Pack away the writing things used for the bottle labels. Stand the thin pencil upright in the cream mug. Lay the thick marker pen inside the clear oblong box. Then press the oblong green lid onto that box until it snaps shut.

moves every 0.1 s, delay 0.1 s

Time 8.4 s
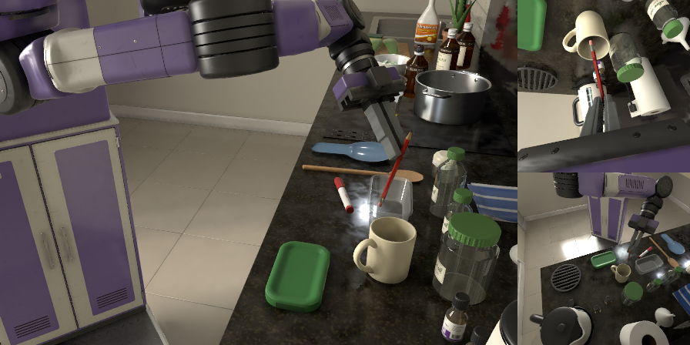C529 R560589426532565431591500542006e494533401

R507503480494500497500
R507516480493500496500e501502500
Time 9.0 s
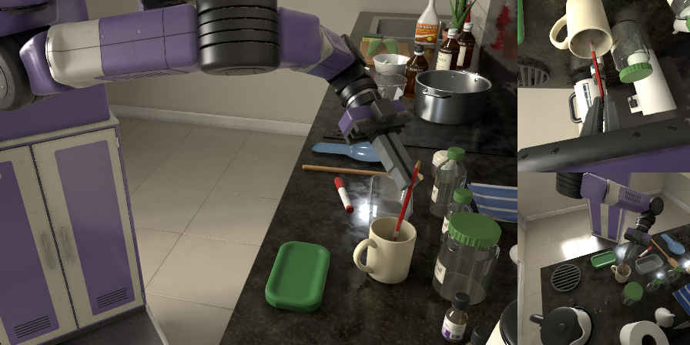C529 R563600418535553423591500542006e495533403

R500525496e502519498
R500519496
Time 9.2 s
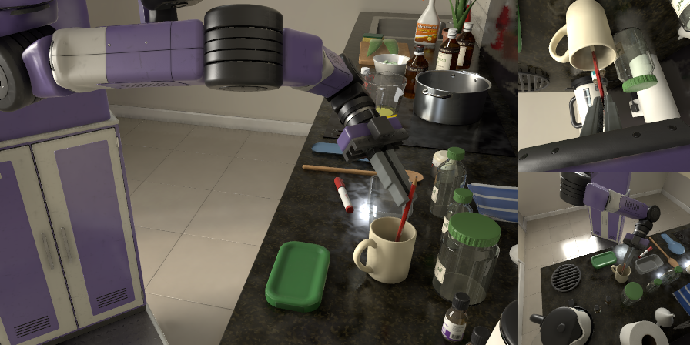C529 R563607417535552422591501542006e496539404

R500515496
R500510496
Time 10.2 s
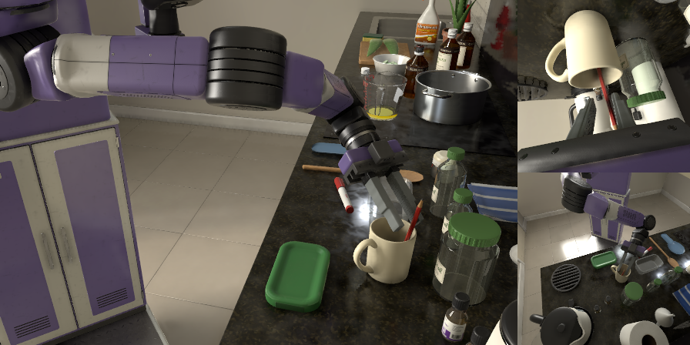C529 R564616415536552422591500542030e497545403

hold
hold
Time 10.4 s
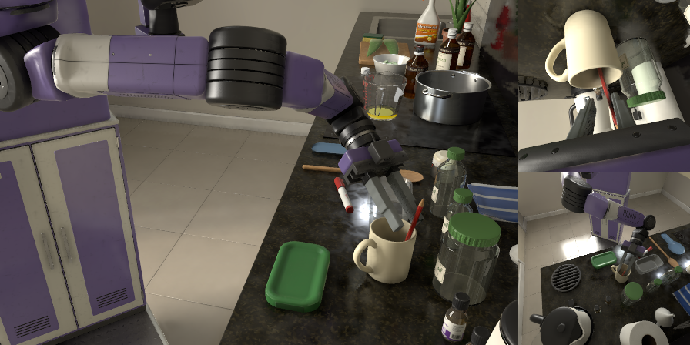C529 R564616415536552422591500542030e497545403

R498497500
hold
hold
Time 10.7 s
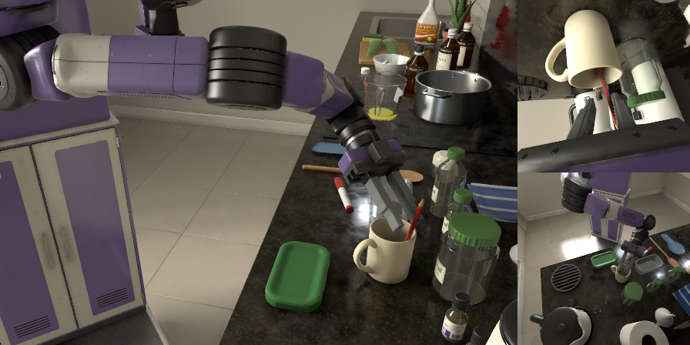C529 R564616415536552422591500542030e497545403

hold
R495493509500500500506e500506499
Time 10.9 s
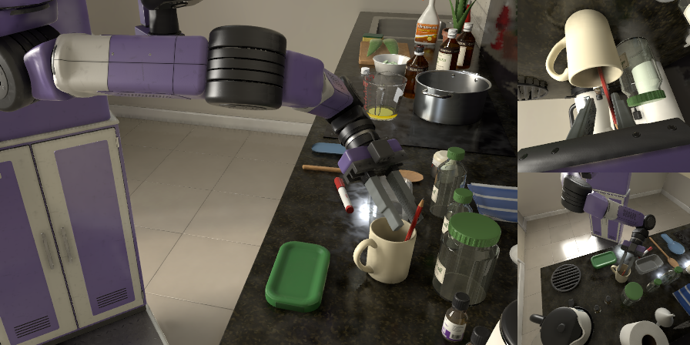C529 R564616415536552422591500542030e497545403

R490488518501500501500e501508501
R483489526505502502500e501508502
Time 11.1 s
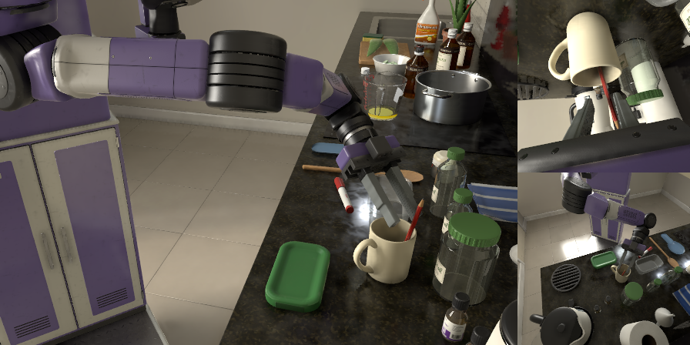C529 R563614418536552423591500542036e497546403

R477494531509504504500e501509502
R474499534512505505500e502510504
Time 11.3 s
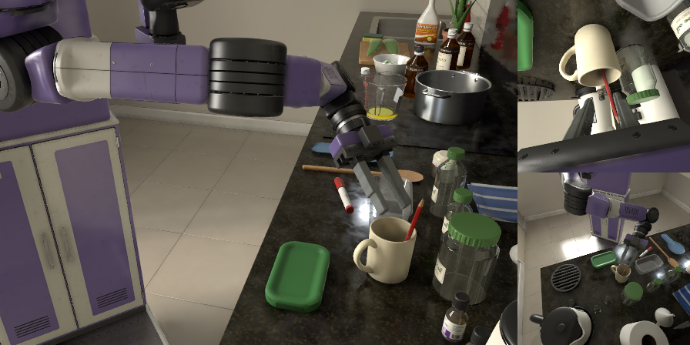C529 R559612424533557425592500540036e497547404

R473502535514506506500e502507505
R473506536516506506500
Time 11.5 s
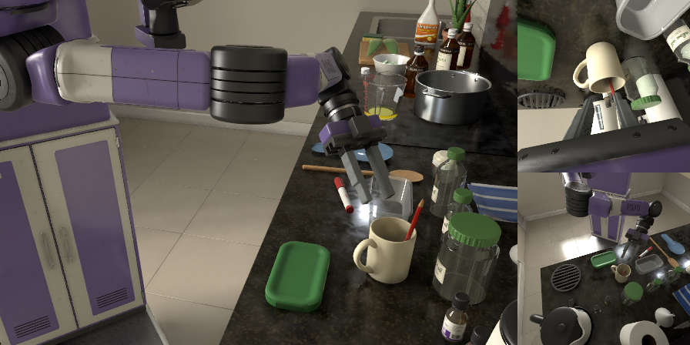C529 R553613432528566430593500537036e498549404

R475508537516506505500
R477510538515506505500
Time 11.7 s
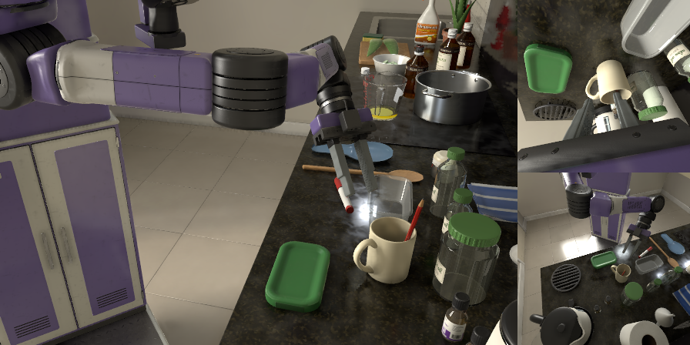C529 R546615442520577440595500531036e498553406

R479510539515506505500
R483512540516506504500e502509507
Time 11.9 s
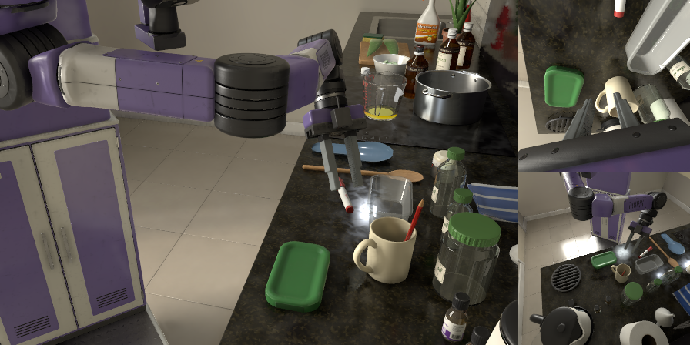C529 R542617449516583446596500528036e498554407

R487514541516506503500e502506507
R493515542516506503500e503508511
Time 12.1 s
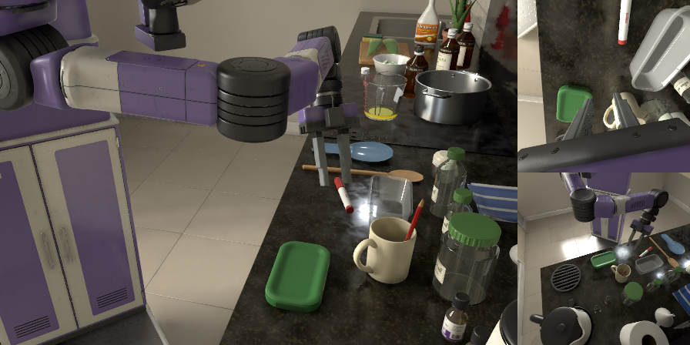C529 R539620458511589456597500524036e499556409

R499516541517506503500e502510509
R506517539517506503500e502511510
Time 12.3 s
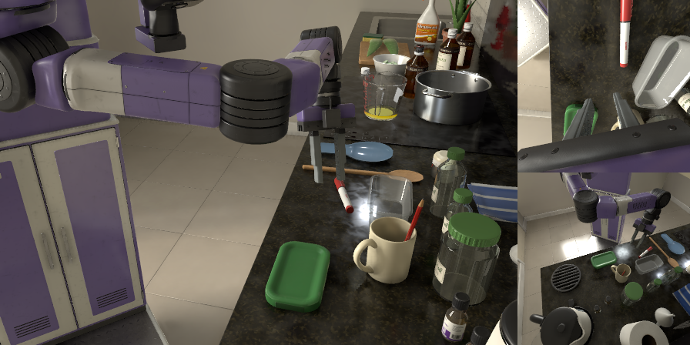C529 R538624467507594466598500519036e500558411

R512518537516506502500e501515510
R519516531515505501500
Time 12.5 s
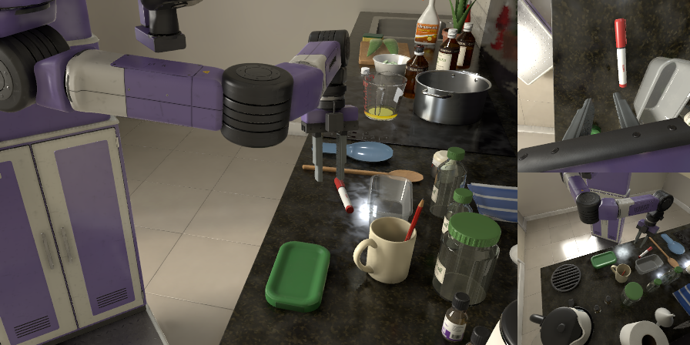C529 R541629478502598481599500513036e500562415

R521514525515505501500
R519510518512504500500
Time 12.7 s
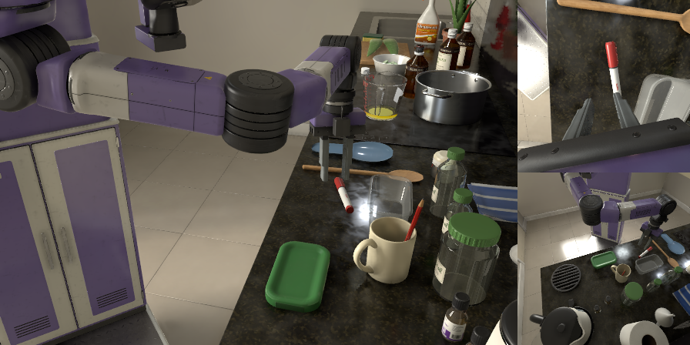C529 R544632483501599489599501510036e500564416

R515507512508502500500
R508503506505501500500
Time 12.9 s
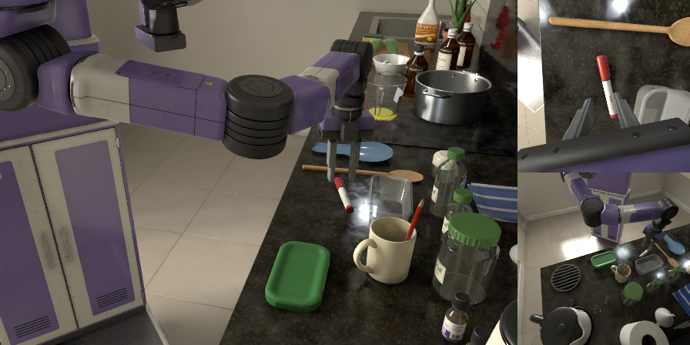C529 R549635487499600498600501507036e500567418

hold
R500498499
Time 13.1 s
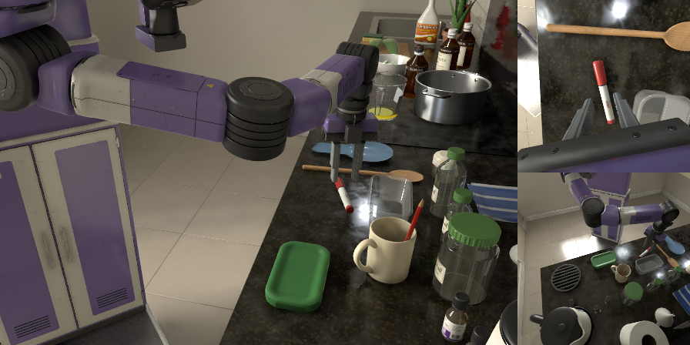C529 R550635487499600500600501507036e500568418

hold
R499500500
R499509501
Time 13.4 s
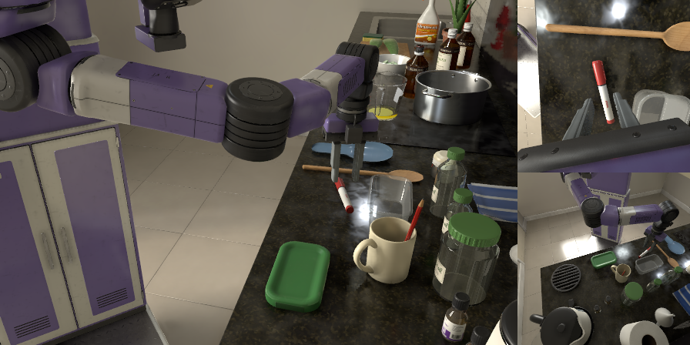C529 R550635487499600500600501507036e500568418

R499518501
R499520501
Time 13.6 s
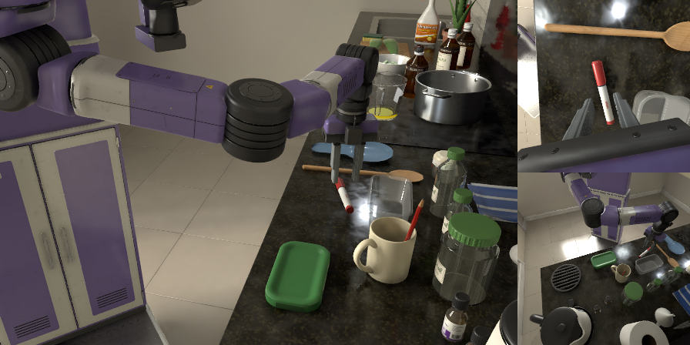C529 R550637487500600500600500507036e500569418

R499518500
R499513500
